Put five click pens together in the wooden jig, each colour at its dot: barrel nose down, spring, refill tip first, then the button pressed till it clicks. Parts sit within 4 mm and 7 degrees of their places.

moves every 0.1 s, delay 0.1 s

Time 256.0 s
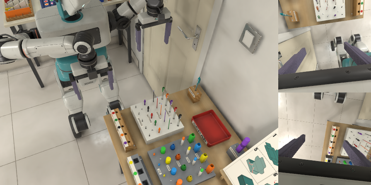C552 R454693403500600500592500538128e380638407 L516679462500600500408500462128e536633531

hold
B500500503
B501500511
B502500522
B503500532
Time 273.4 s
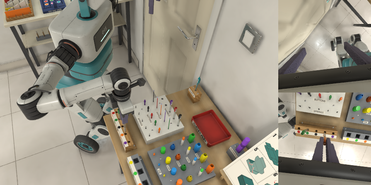C552 R484715382500600500538500407009e412659363 L522679546500600500468500405128e483633607

R500509500
R500520500
R500527500
R500528499
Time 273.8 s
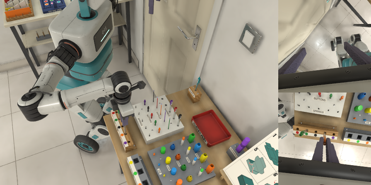C552 R484720382500600500538500407009e412660363 L522679546500600500468500405128e483633607

R499523500
R500517500
R500509500
hold
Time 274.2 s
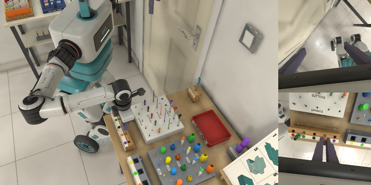C552 R484730382500600500538500407009e412664362 L522679546500600500468500405128e483633607

hold
R500500500500500500518
hold
hold
hold
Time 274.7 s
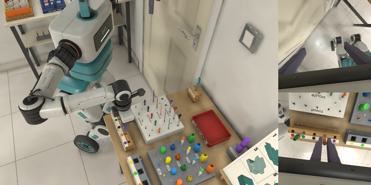C552 R484730382500600500538500407025e412664362 L522679546500600500468500405128e483633607

hold
hold
R500493500500496500500
R500485500500492500500
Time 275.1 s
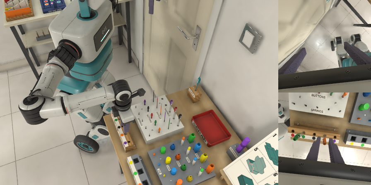C552 R484729382500600500539500408027e412664362 L522679546500600500468500405128e483633607

R503478502500487500500
R507475505500483500500
R517482511500482500500
R527491516500482500500
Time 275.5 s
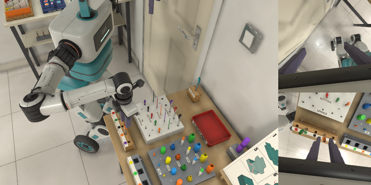C552 R486720383500600500557500418027e414661363 L522679546500600500468500405128e483633607

R531497519500481500500
R532499520500481500500
R531500519500482500500
R532501519500482499500
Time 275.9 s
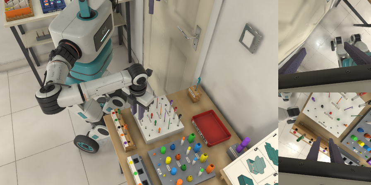C552 R500718392499600500578500438027e428654366 L522679546500600500468500405128e483633607

R532501520500482499500
R532500520500482500500
R531500519500481500500
R531500519500481499500
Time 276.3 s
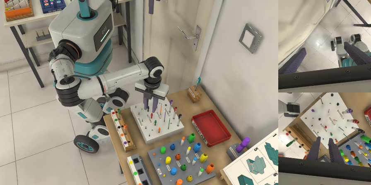C552 R514719400499600500593501462027e443652371 L522679546500600500468500405128e483633607

R531500519500482499500e530497519
R532500520500482499500e530498521
R532501520500482499500e529501521
R530503519500482499500
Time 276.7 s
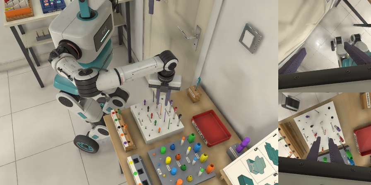C552 R528719409500600500600500490027e457651380 L522680546500600500468500405128e483633607

R526509516500482500500
R521516512500481500500
R512519507500481499500
R505520502500482499500
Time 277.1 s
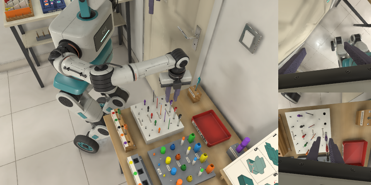C552 R539724416499600500598501519027e468654388 L522680546500600500468500405128e483633607

R501517500500486499500
R500513500500490500500
R500507500500495500500
hold
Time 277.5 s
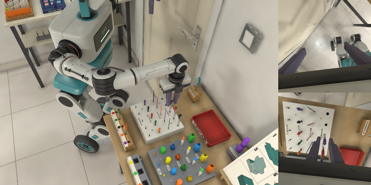C552 R539730416500600500593500538027e470658388 L522679546500600500468500405128e483633607

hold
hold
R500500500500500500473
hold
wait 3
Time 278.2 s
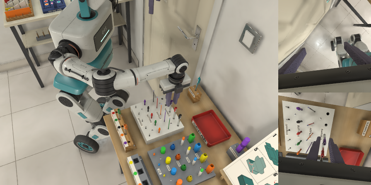C552 R539731416500600500593500538022e470659388 L522679546500600500468500405128e483633607

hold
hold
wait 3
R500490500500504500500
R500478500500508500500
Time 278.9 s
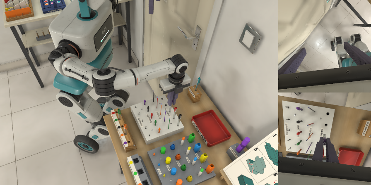C552 R539730416500600500593500537009e470659388 L522679546500600500468500405128e483633607

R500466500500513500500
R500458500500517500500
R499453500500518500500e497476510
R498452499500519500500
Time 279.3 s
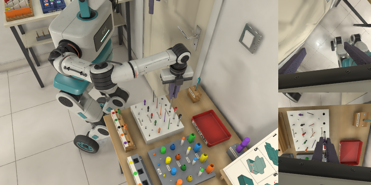C552 R539714416500600500599500516010e469653390 L522679546500600500468500405128e483633607

R493453494500519500500
R486458487500518500500
R475472478500518500500
R467487471500518500500
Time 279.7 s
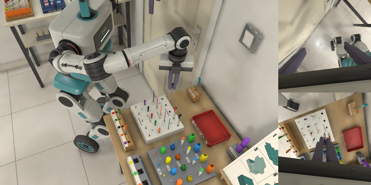C552 R534695412500600500599500488009e465643392 L522680546500600500468500405128e483633607

R463496468500519501500
R463499467500519501500e463499475
R463500468500518501500e462501477
R462500468500518501500e462505478
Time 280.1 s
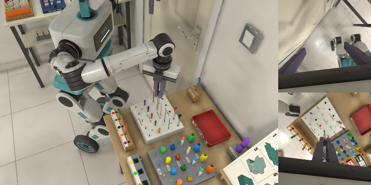C552 R518693398501600500592499460009e449642380 L522680546500600500468500405128e483633607

R462500467500518501500e463508480
R463500467500518500500e463510483
R463501467500518500500e464511485
R464504469500519501500
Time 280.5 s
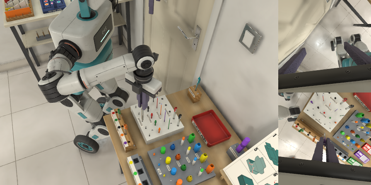C552 R502693383501600500577499436009e432645371 L522680546500600500468500405128e483633607

R468515473500519501500
R475528478500518501500
R485535486500518501500
R494536494499518500500
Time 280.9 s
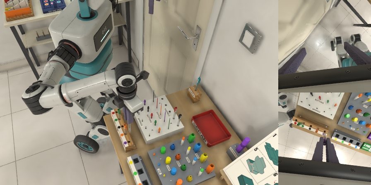C552 R489702372500600500555500417009e418653365 L522679546500600500468500405128e483633607

R499531499499514500500
R500524500500510500500
R500512500
hold
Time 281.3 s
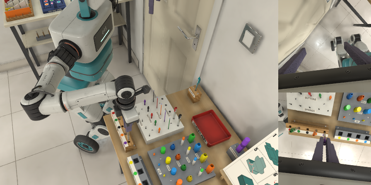C552 R488714371500600500538500408009e415659363 L522679546500600500468500405128e483633607

R500500501500500500500
hold
R500502500
R500509500
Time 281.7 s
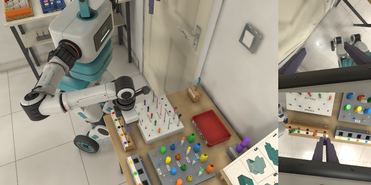C552 R488714372500600500538500407009e415660363 L522679546500600500468500405128e483633607

R500518500e497504499
R500526499e497505499
R501528499
R500524500
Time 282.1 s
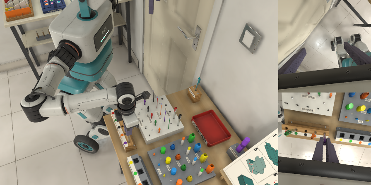C552 R488723371500600500538500407009e414661363 L522680546500600500468500405128e483633607

R500517500
R500509500
hold
R500500500
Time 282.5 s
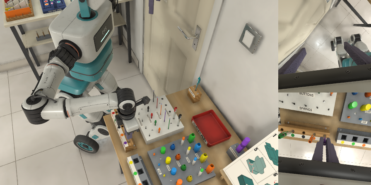C552 R488730371500600500538500408009e414664362 L522679546500600500468500405128e483633607

hold
R500500500500500500518
hold
hold
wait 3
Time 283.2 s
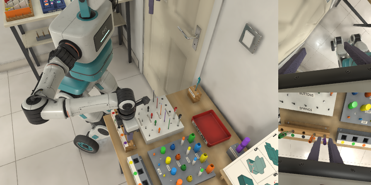C552 R488730371500600500538500408027e414664362 L522679546500600500468500405128e483633607

hold
hold
R500493500500496500500
R500485501500492500500
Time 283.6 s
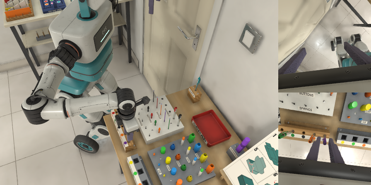C552 R488730371500600500538500408027e414664362 L522679546500600500468500405128e483633607

R503478502500487500500
R508476505500483500500
R517482511500482500500
R526491516500481500500
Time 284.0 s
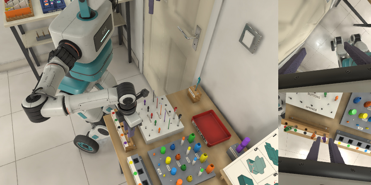C552 R490721372500600500555500416027e416661363 L522679546500600500468500405128e483633607

R531497519500481500500e532483508
R532499520500482500500
R531500519500482500500
R531501519500482500500
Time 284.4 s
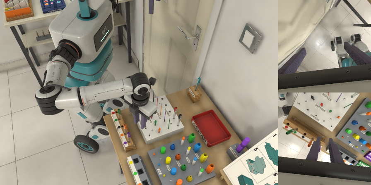C552 R503718380500600500576500435027e429654366 L522679546500600500468500405128e483633607

R532500519500482500500
R532500520500481499500
R532500520500481499500
R531500519500482500500
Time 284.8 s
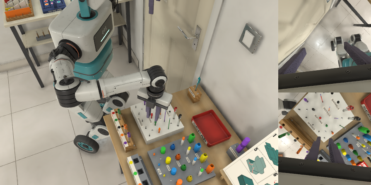C552 R517719389500600500591500459027e444652372 L522680546500600500468500405128e483633607

R531500519500482500500
R531500519500482499500e529499520
R531501519500482499500e528500522
R531503519500482499500e528504522
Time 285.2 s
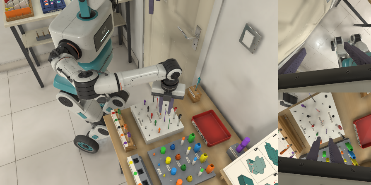C552 R530719398499600500599501487027e458652380 L522680546500600500468500405128e483633607

R527510516500481499500e524508518
R520516512500481500500
R512519507500482500500
R505520503500483499500
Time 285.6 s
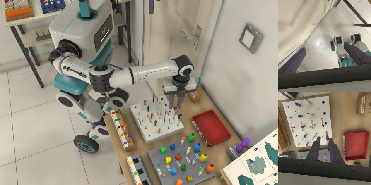C552 R542723405499600500599501515027e469655389 L522679546500600500468500405128e483633607

R501517500500486499500
R500512499500490500500
R500507500500494500500
hold
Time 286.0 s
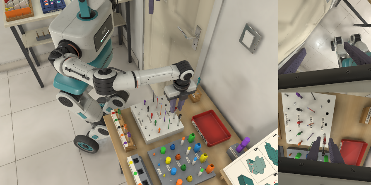C552 R543730406500600500593500536027e470659388 L522679546500600500468500405128e483633607

hold
hold
hold
R500500500500500500473
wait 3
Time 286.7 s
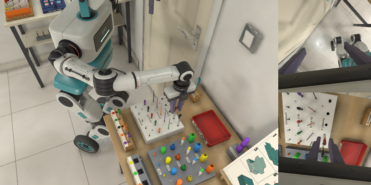C552 R543731406500600500592500538027e470659388 L522679546500600500468500405128e483633607

hold
hold
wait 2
R500490500500504500500
R500478500500509500500
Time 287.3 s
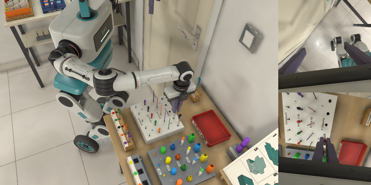C552 R543731406500600500592500538009e470659388 L522679546500600500468500405128e483633607

R500464501500514500500
R500456501500517500500
R499451500500518500500
R496450500500518500500
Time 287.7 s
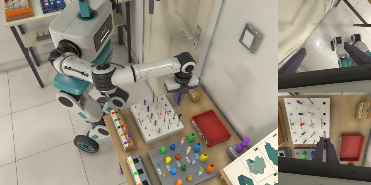C552 R543716406500600500598500519009e470653391 L522679546500600500468500405128e483633607

R488453501500518500500e491476506
R477460503500518500500e482476497
R464475503500519500500e470481483
R454489504501519500500
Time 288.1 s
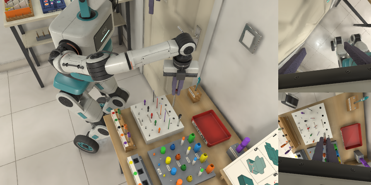C552 R538696406500600499600500491009e465643392 L522680546500600500468500405128e483633607

R449497504501518501500
R448500505501518501500
R448501505501519501500
R448501505501519501500e461499482
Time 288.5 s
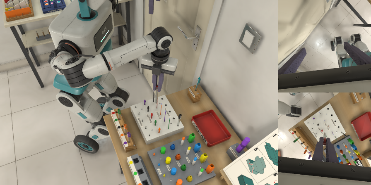C552 R517693408501600500593499464009e447640380 L522679546500600500468500405128e483633607

R449501505500518501500e461499485
R449501505500518501500e462503487
R448501505501519502500e463507488
R449503504501519502500e464510488
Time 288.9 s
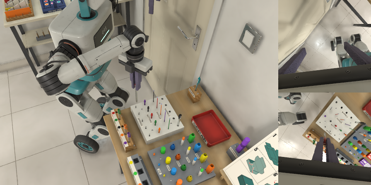C552 R494693410501600499579498439009e430640373 L522680546500600500468500405128e483633607

R455514504500518501500e468515488
R463527504500518501500e473519489
R477536503501519501500e483519491
R490538501501518501500
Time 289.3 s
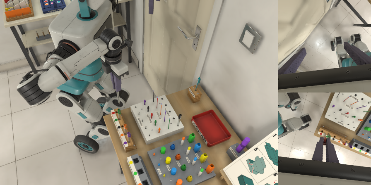C552 R474699412501600499559499419009e415646368 L522680546500600500468500405128e483633607

R497533500500514500500
R500525500500510500500
R501513500500505500500
R500504500
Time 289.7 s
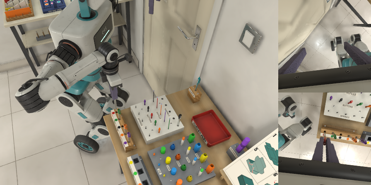C552 R472713412500600500539500408009e413652365 L522679546500600500468500405128e483633607

hold
hold
R500509500
R500520500
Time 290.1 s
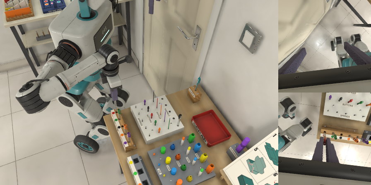C552 R471714412500600500538500408009e413653365 L522679546500600500468500405128e483633607

R501526500
R500528500e501507498
R500524500
R500517500
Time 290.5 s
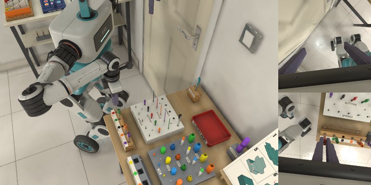C552 R472725412500600500538500408009e414656364 L522680546500600500468500405128e483633607

R500509500
hold
hold
R500500500500501500518
hold
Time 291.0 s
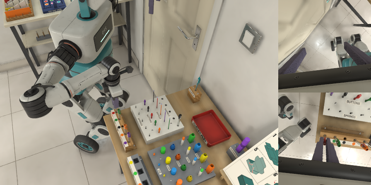C552 R472730412500600500538500408009e415657364 L522679546500600500468500405128e483633607

hold
hold
hold
hold
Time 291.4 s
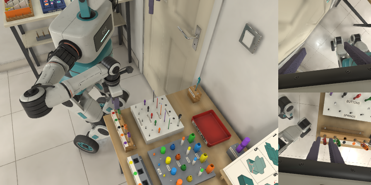C552 R472730412500600500537500407027e415657364 L522679546500600500468500405128e483633607

hold
hold
R500491500500496500500
R501482500500491500500
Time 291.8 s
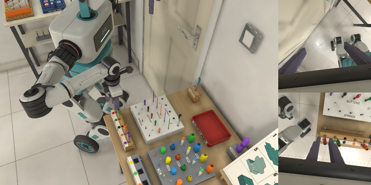C552 R472730412500600500537500407027e415657364 L522679546500600500468500405128e483633607

R507476498500486500500
R515475496500483500500
R527484494500482500500
R536494492500482500500
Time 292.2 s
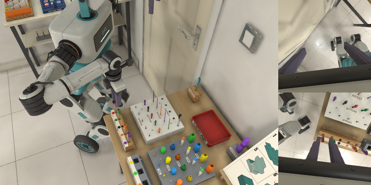C552 R475720411500600500555500416027e416654365 L522679546500600500468500405128e483633607

R540500491500482500500
R541500491500481500500
R542500491500481500500
R541500491500482499500e529494510
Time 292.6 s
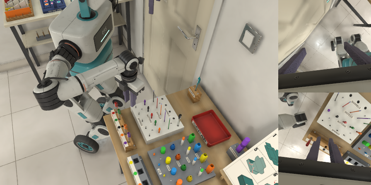C552 R492718408499600500576501435027e429650368 L522679546500600500468500405128e483633607

R541500491500482499500
R541500490500481499500
R541501490500481499500
R541500491499481499500
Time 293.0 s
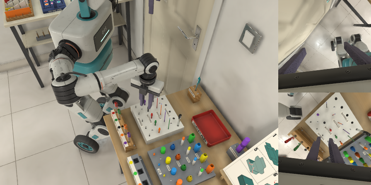C552 R510718404499600501591501459027e442649372 L522679546500600500468500405128e483633607

R541500491499482499500
R541500490500482499500e530503518
R541500490500481499500
R541501491499481499500
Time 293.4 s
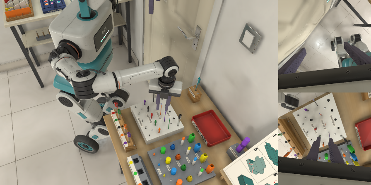C552 R528719400499600501599501486027e456651379 L522680546500600500468500405128e483633607

R538506492499482499500
R532512492500482499500
R521519494500481499500
R510522497499482499500
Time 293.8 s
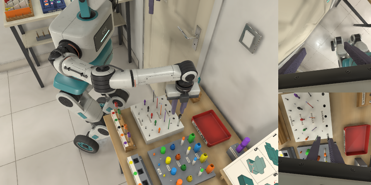C552 R545721396499600501599501515027e470657389 L522679546500600500468500405128e483633607

R504520499499485499500
R501515499500489499500
R500508499
R500502500500499500500
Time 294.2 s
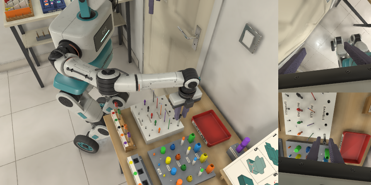C552 R547730396500600500593500537027e472662390 L522679546500600500468500405128e483633607

R500500500
hold
R500500500500500500473
hold
hold
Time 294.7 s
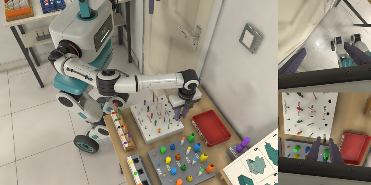C552 R547731396500600500593500538027e472662390 L522679546500600500468500405128e483633607

hold
hold
hold
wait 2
R500490500500504500500
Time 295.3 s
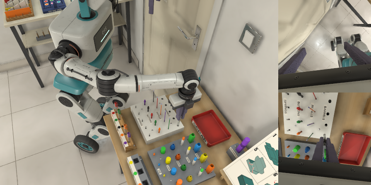C552 R547731396500600500593500538009e473662390 L522679546500600500468500405128e483633607

R500479500500509500500
R500467500500513500500
R499458500499517500500
R499452500499518500500
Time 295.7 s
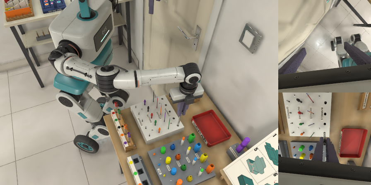C552 R547720395500600500597500523009e472658391 L522679546500600500468500405128e483633607

R498452500500518500500
R491454500500519500500
R481458499500519500500e485475498
R467472497500518500500
